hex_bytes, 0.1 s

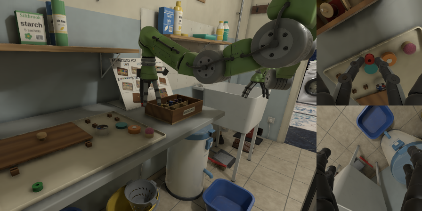R 653 269 1139, 0 100 0, -100 0 -8, 126, tips 18 -74 147, 18 74 147, -18 74 147, -18 -74 147. L -36 219 748, 1 100 -3, 33 -3 -95, 126, tips 18 101 130, 18 -103 128, -18 -16 155, -18 18 156. Base. Camera 331, 1 31 95, 100 -5 0

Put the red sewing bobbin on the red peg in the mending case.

8008008008008008000008008008008008008008008008008008008008DC72B7FC8018027B1000800800800800800800800800800800800800800800800
